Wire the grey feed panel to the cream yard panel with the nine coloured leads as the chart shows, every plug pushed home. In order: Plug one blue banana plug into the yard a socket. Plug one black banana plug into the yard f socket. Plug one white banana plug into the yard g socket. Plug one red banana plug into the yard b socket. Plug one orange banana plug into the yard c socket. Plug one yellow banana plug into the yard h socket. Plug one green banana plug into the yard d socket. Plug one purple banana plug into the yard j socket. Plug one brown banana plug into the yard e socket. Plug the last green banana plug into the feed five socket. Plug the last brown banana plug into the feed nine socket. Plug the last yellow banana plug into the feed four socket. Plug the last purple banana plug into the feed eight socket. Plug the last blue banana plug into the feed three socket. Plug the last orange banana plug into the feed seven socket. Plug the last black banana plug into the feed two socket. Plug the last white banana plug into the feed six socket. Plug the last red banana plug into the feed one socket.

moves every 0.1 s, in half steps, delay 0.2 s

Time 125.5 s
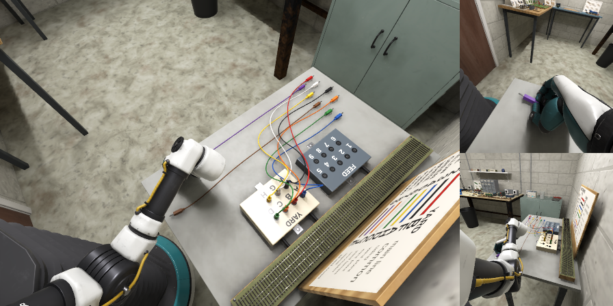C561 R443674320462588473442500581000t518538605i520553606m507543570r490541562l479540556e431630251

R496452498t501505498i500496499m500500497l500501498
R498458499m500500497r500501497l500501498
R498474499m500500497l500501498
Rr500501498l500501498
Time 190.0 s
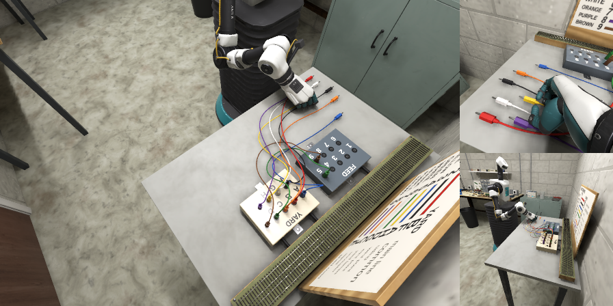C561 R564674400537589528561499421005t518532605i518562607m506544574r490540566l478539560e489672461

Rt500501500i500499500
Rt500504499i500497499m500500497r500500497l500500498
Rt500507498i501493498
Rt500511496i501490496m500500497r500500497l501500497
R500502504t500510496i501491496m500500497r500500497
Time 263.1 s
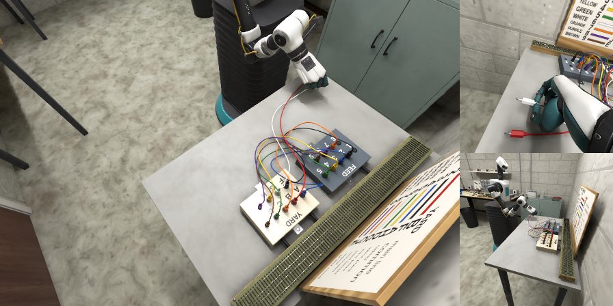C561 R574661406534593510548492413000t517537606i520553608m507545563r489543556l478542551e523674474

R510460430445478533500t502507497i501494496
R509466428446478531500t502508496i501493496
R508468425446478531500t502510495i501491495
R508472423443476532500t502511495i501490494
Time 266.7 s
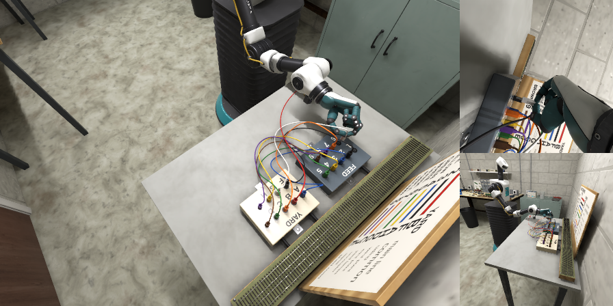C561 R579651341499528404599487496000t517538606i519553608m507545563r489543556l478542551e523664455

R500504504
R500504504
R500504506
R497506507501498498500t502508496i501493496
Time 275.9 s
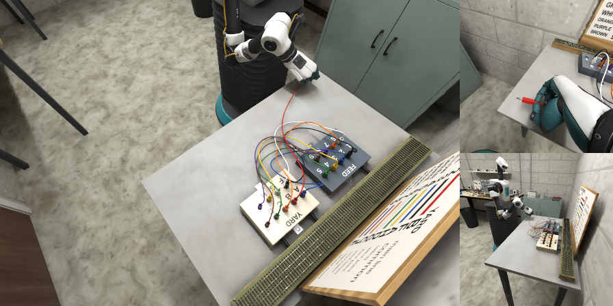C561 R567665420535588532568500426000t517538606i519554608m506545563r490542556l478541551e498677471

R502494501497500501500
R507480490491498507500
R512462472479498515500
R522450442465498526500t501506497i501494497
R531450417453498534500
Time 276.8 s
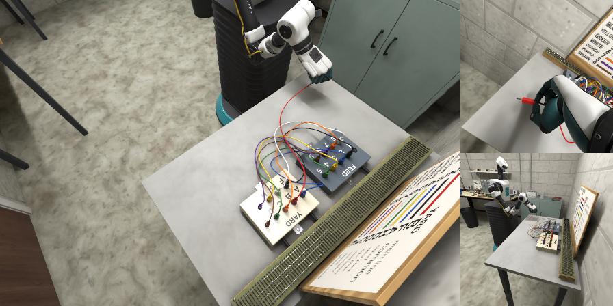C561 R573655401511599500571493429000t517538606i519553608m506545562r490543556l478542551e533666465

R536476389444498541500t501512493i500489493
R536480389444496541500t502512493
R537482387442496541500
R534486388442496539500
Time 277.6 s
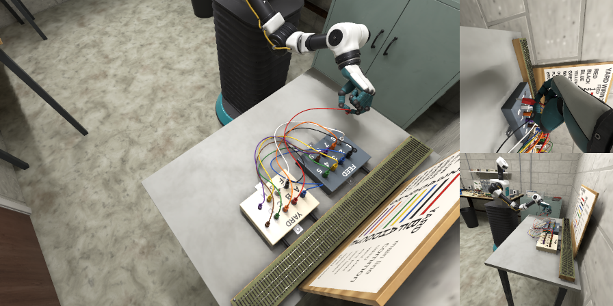C561 R584647354464567435580486441000t517539606i520553608m506545562r490543556l478542551e546651457

R512510436467496523500
R505514457477496514500
R501516477
R499514491495498502500t502510495i501490494
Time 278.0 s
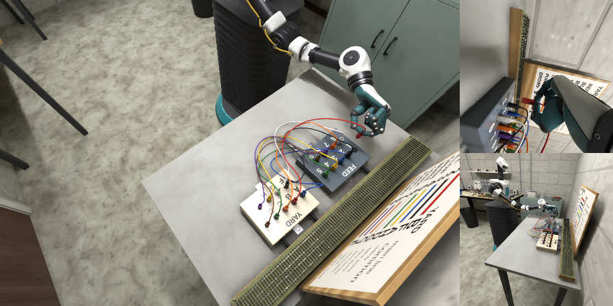C561 R588647337454540420583487446000t517539606i520553608m506545562r490543556l478542551e545646451

R500512500t502506497i501494496
R500506504t501505498i500495497
R500502504
hold
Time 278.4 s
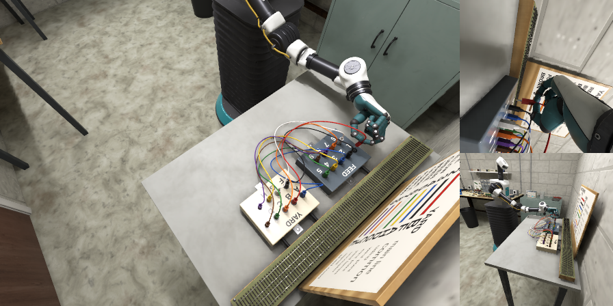C561 R588650335455536419584487447000t517538606i521553608m506545562r490543556l478542551e544646450

R499498502
hold
hold
hold
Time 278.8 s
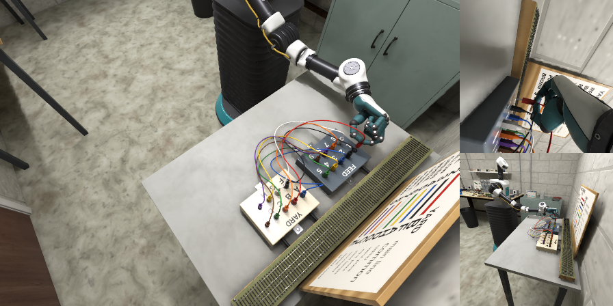C561 R588651335455536419584487447000t517538606i519554608m506545562r490543556l478542551e543646450

R500496504
R502498505
R501500507
R502502505
R500504504
R499506502
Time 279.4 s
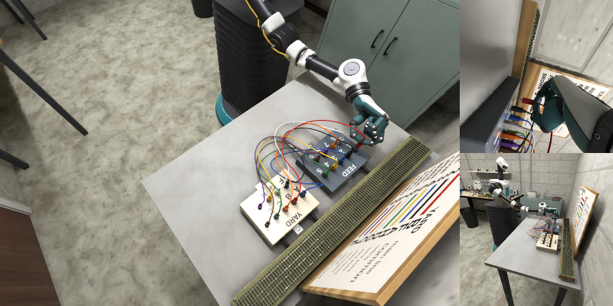C561 R588652335455536419584486447000t517538606i519554608m506545562r490543556l478542551e543647450

R497506501504500495500
R496504500507500490500
R497502501506500492500
hold
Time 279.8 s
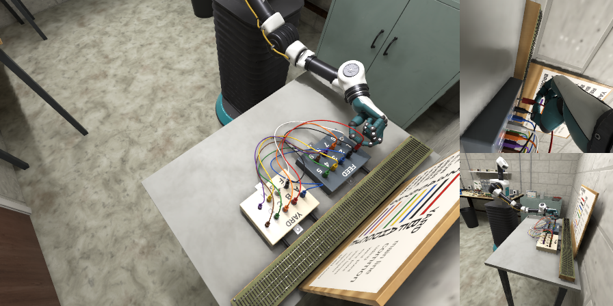C561 R588653335455538419584486447000t516538606i519554608m506545562r490543556l478542551e543647450

Rt502507496i501493496
Rt502508496i501492496
Rt502510495i502491495
R498504504t503511494i503489494
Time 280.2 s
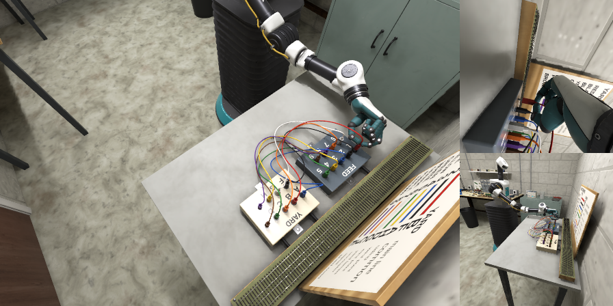C561 R588654335457541420583484447000t516538606i519554608m506545562r490543556l478542551e543647450

R498510504t503513493i503488493
R497518503
R498524504
R497524503
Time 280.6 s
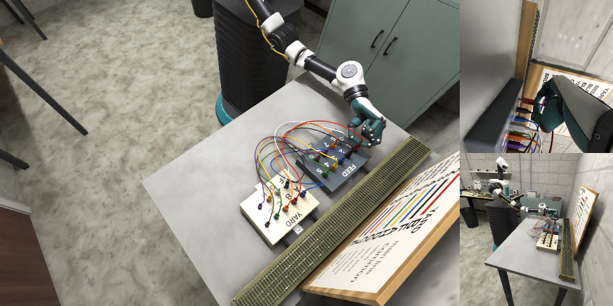C561 R588655335457541420583484447000t516539606i519553608m506545562r490543556l478542551e543647450

R498528504
R497530503
R497530503
R497528503
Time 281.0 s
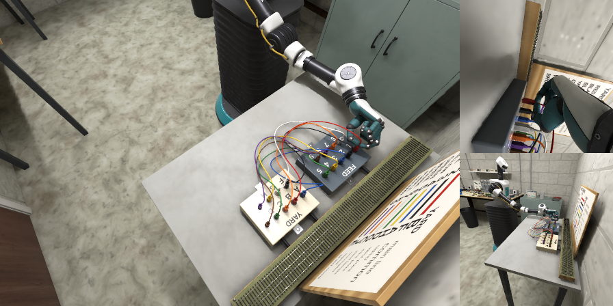C561 R588656335457540419583483447000t516539606i519553608m506545562r490543556l478542551e542647449

hold
hold
R498516504
R500504504
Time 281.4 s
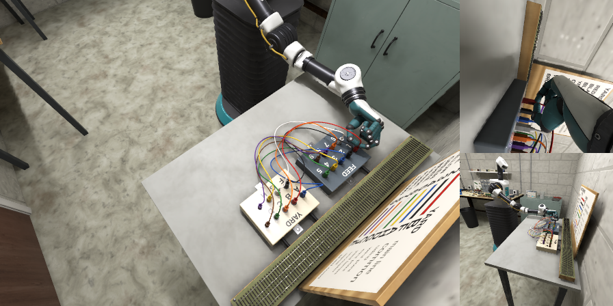C561 R587656335457540419583483447000t516539606i519554608m506545562r490543556l478542551e542647449

R500496504
R500490504
R500488504
Rt503510494i502490494
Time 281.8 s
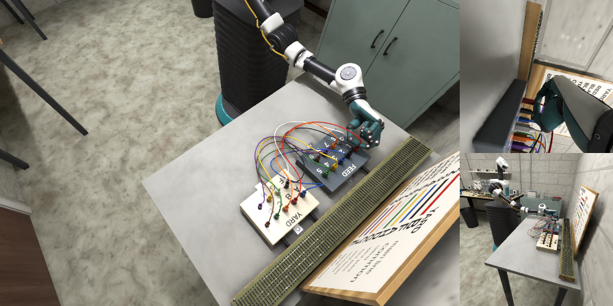C561 R588656335457541420583484447000t516539606i519553608m506545562r490543556l478542551e543647450

R500490504t502507496i501493496
Rt502508496i502492496
Rt502510495i502491495
R500494504t501508495i501493495m500500501r500500501
R500498504t500500499i497502498m500499505r500498503l501498502
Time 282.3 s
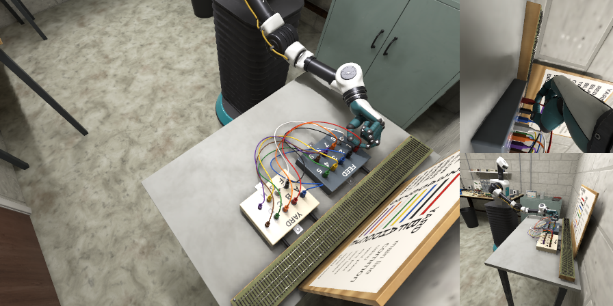C561 R588656335456541420583485447000t517538607i520553608m506545562r490543556l478542551e543647450

Rt499490500i495513499m500498510r500497506l501497505
R502494505t500488501i498516500m500500507r500498509l501498508
R505486509t500486500i498515500m500500503
R510476513t500492500i499507500m500500504
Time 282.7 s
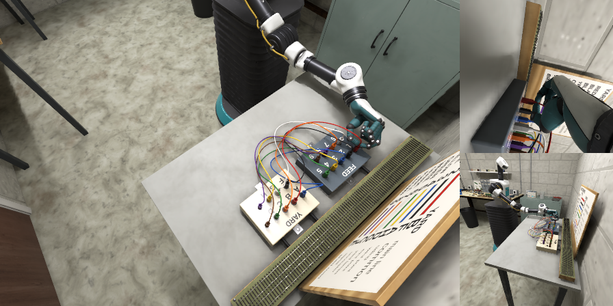C561 R588656335456541420583484447003t517534606i518560607m507543569r490540560l479539554e543647450

R520456519i500502500
R537432526
R550412530
R559406529
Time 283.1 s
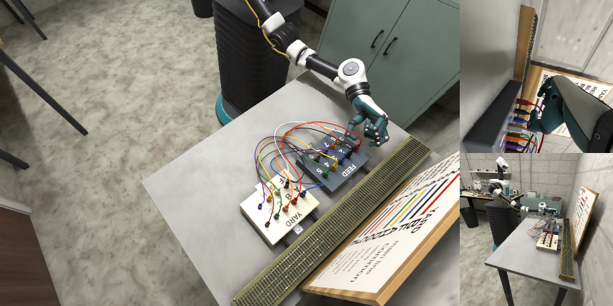C561 R590650337457541420583484447018t517523606i517571608m507543574r490540566l479539559e546646451

R554416527
R543432522
R526456515
hold
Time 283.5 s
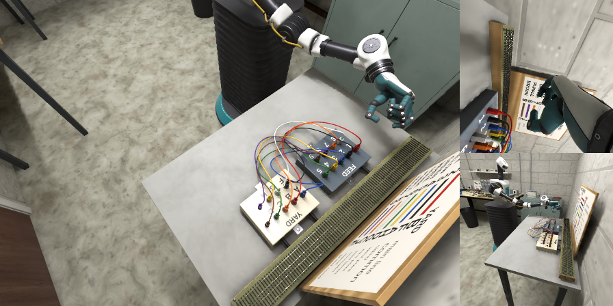C561 R601634342457541420583485447018t517523606i517571608m507544574r490540566l479539559e554636452

hold
hold
hold
hold
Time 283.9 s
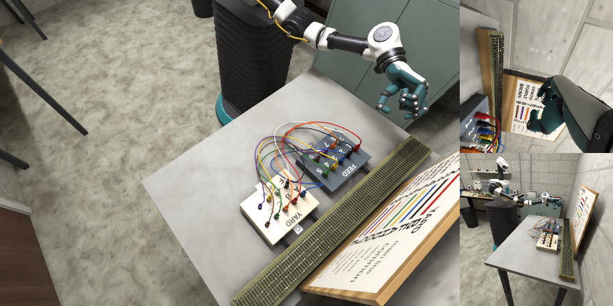C561 R603631343456541420583485447018t517523606i517571608m507544574r490540566l479539559e555635452

hold
hold
hold
hold
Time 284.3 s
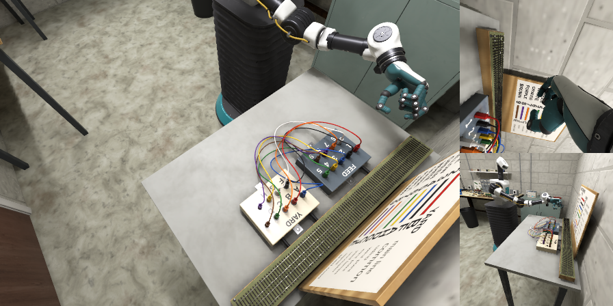C561 R603630343456541420583485447018t517523606i517571608m507544574r490540566l479539559e555635452

hold
hold
hold
hold
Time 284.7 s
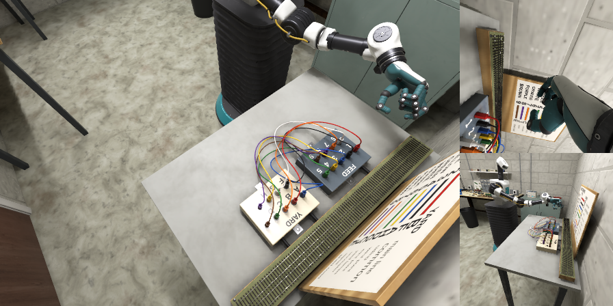C561 R603631343456541420583485447018t517523606i517571608m507544574r490540566l479539559e555635452

done
